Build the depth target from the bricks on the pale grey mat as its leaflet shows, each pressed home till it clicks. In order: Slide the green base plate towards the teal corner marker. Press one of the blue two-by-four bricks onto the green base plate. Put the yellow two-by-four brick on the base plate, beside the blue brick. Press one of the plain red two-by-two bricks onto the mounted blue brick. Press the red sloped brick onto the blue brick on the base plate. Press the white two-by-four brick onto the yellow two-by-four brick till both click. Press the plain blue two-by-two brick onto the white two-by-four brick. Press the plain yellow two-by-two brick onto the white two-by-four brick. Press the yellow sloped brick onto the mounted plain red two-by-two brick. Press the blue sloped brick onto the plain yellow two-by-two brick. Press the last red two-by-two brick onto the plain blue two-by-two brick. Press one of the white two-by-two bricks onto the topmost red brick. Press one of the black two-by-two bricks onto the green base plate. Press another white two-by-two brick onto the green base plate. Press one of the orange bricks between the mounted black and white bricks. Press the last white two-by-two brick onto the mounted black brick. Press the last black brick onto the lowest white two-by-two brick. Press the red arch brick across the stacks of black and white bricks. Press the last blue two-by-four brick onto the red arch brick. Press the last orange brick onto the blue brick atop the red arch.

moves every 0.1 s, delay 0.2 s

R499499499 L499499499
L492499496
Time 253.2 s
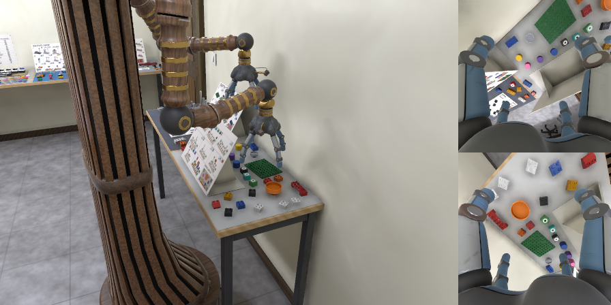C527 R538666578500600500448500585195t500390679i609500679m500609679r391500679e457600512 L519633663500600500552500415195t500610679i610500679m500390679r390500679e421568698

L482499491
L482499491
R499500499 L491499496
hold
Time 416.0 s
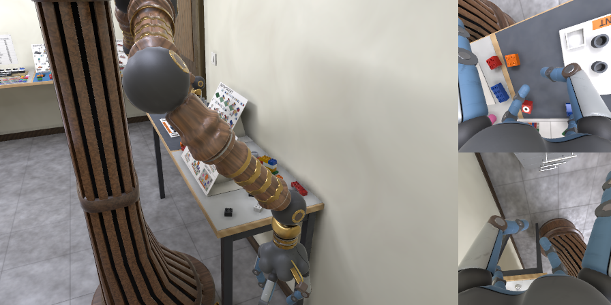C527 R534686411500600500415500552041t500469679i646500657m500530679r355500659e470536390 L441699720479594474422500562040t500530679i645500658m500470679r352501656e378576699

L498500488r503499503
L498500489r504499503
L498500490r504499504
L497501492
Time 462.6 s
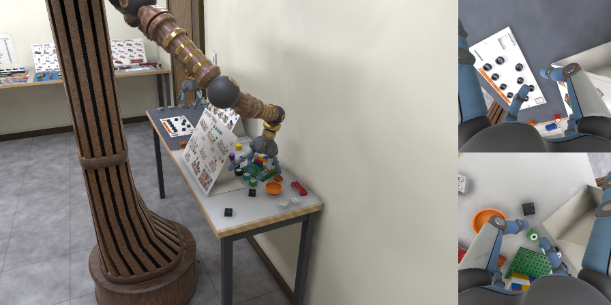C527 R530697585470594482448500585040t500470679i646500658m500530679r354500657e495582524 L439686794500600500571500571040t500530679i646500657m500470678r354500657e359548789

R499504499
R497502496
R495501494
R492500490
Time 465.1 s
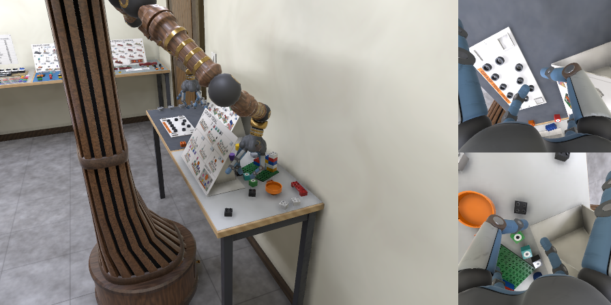C527 R521695589480594472420500559044t500468679i646500658m500531679r354500657e498579524 L439686794500600500571500571040t500530679i646500657m500470678r354500657e359548789

R499501509501493500500
hold
R500500500
hold
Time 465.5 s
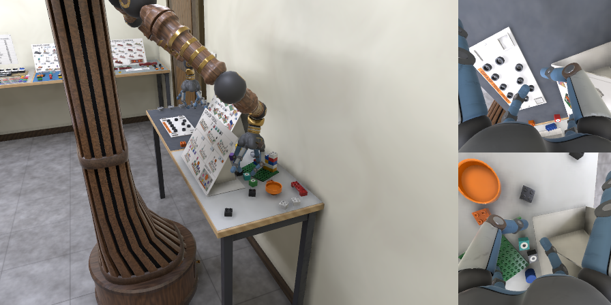C527 R521696594483594470413500549044t500468679i646500658m500531679r354500658e501579529 L439686794500600500571500571040t500530679i646500657m500470678r354500657e359548789

hold
R499507499
R499515498
R499515498
R499510499
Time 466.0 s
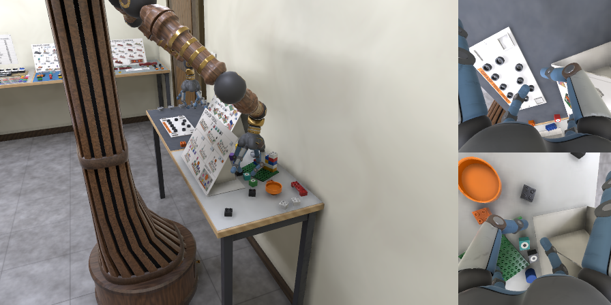C527 R521698594483594470413500549044t500468679i646500658m500531679r354500658e500581530 L439686794500600500571500571040t500530679i646500657m500470678r354500657e359548789

R500506499
R500504499r501500501
R501503499
R503502499
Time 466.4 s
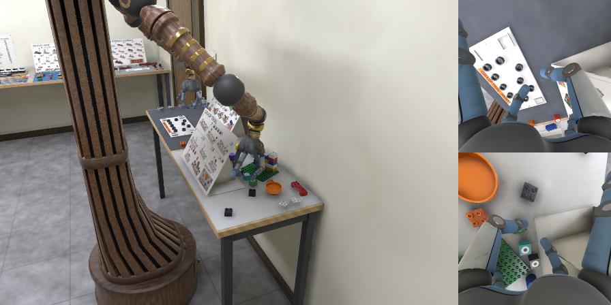C527 R521702594483594471413500549044t500468679i646500658m500531679r354500658e499582531 L439686794500600500571500571040t500530679i646500657m500470678r354500657e359548789

R506501499r501499501
R509501498498501501500
R512500498498502500500
R513500497498502500500
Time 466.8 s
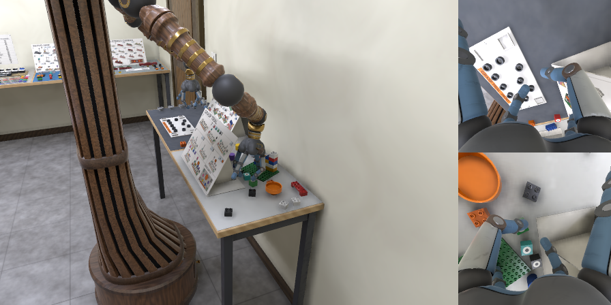C527 R523703594484595472413499549044t500468679i646500658m500531679r354501658e500582532 L439686794500600500571500571040t500530679i646500657m500470678r354500657e359548789

R513501497498502501500
R513501497r501498500
R511500497
R509500497498502500500r502498501
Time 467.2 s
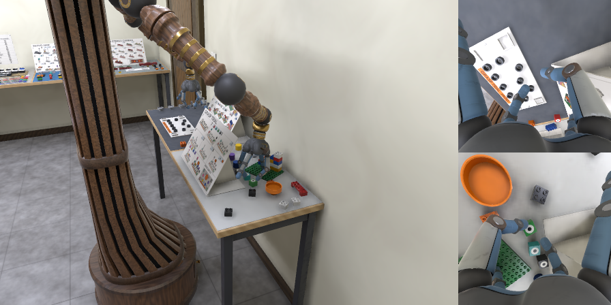C527 R529703594483594472414500551044t500468679i646500658m500531679r354501657e501581534 L439686794500600500571500571040t500530679i646500657m500470678r354500657e359548789

R506501497r504498502
R503501497r497498496
R502499497r495497494
R501497497r494497493
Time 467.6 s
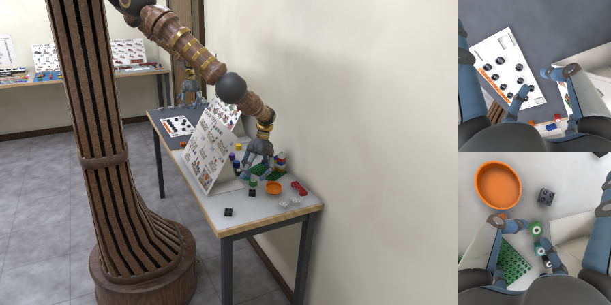C527 R532703594483595472414500551044t500468679i646500658m500531679r359501661e502581534 L439686794500600500571500571040t500530679i646500657m500470678r354500657e359548789

R500490498r494498492
R499484499r494499492
R499488499r496501496
Rr497502497
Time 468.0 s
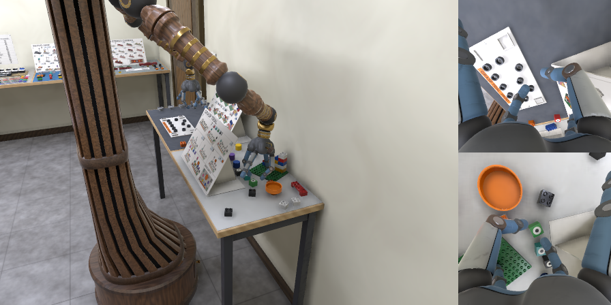C527 R533699593483594471415500552044t500468679i646500658m500531679r357498660e503579533 L439686794500600500571500571040t500530679i646500657m500470678r354500657e359548789

hold
Rr497501498
R499499498t500502500m500499500r496500496
R497496492501504500500t500505498i498500501m500493497r497500497
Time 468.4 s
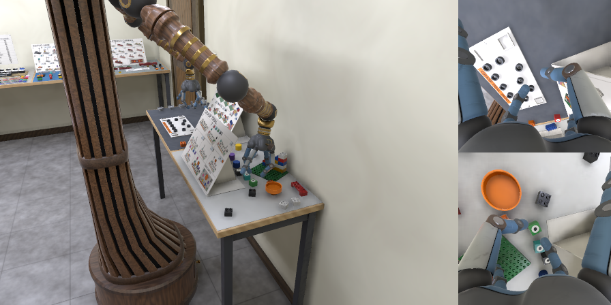C527 R532698593482594470415500552044t500468679i646500658m500531679r358500661e503579533 L439686794500600500571500571040t500530679i646500657m500470678r354500657e359548789

R495492484502508499500t500501500i500500499m500499500r498500498
R492489474503512498500t500505498i498500501m500492497r501500501e486495468
R489489466504517497500t500498501i502500499m500503501r499500499e480493458
R485492460505520496500i501500500m500502501e479484453
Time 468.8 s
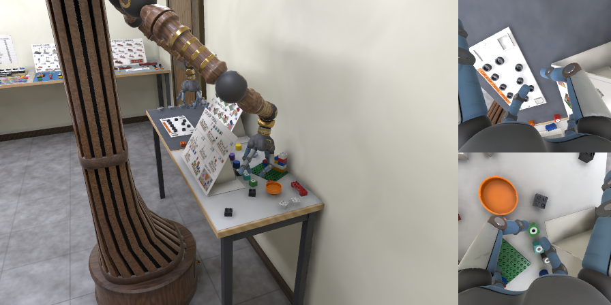C527 R531695589481595474419500559038t500471678i644500658m500528677r355500658e499578524 L439686794500600500571500571040t500530679i646500657m500470678r354500657e359548789

R480495456505522496500i501500499e477479451
R477498455504523495500t500499501e465487451
R473503456504523495500e454495454
R471506457504523494500e453492458
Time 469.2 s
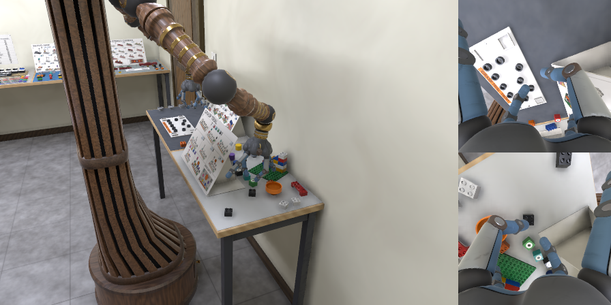C527 R524692571482597486442501582040t500470678i645500658m500529678r354500658e486571501 L439686794500600500571500571040t500530679i646500657m500470678r354500657e359548789

R470509457503523493500e456487462
R470510458503523493500e456487467
R471509461502521493500
R474509467501518494500
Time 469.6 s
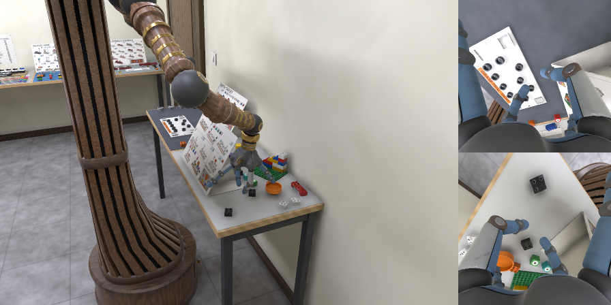C527 R511696552490599497475500597040t500470679i646500657m500530678r354500657e464566483 L439685794500600500571500571040t500530679i646500657m500470678r354500657e359548789

R479508474500514495500e463500487
R484506480500510497500e480495491
R489504486500507498500e492493494
R494502492500504498500e498494496
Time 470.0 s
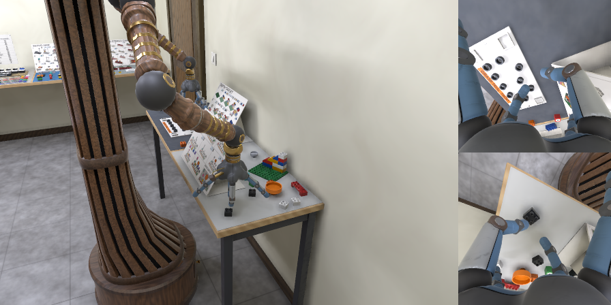C527 R501699539498600500501500600040t500470679i646500657m500530678r354500657e447565476 L439685794500600500571500571040t500530679i646500657m500470678r354500657e359548789

R497501497500502499500
hold
R499499499
hold
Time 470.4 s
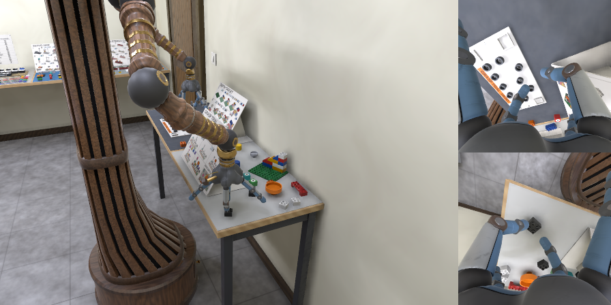C527 R499700536500600500507500600040t500470679i646500657m500530678r354500657e445564475 L439686794500600500571500571040t500530679i646500657m500470678r354500657e359548789

hold
R499507499
R499515499
R500517500
R499515500t500503500m500498501
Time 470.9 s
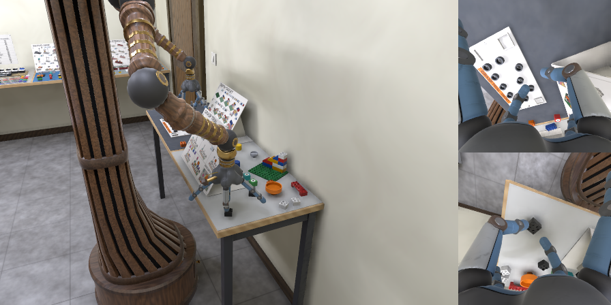C527 R499703536500600500507500600040t500470679i646500657m500530678r354500657e446566476 L439685794500600500571500571040t500530679i646500657m500470678r354500657e359548789

R499511500t500505500m500496501
R499507500t500505500
R499503500t500505500m500494500
Rt500505500m500494500
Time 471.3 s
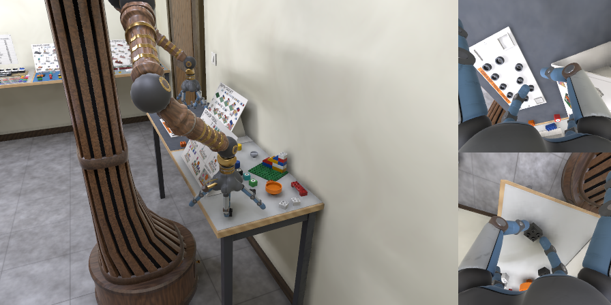C527 R499709536500600500506500600035t500473679i646500657m500528679r354500657e446569478 L439685794500600500571500571040t500530679i646500657m500470678r354500657e359548789

Rt500505500m500494500
R499498499t500506497i499500501m500490495r501500501
R499491499t500518489i497500503m500473483r505500505
R500482500t500528480i494500505m500459468r508500506
